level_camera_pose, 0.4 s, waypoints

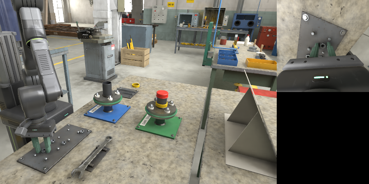R -356 501 571, 0 100 0, -100 0 -5, 28. Base. Camera 523, 1 40 92, 100 -3 0
R411625393500600500400500495028 B500500500

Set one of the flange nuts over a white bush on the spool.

R411625393500600499400500495000
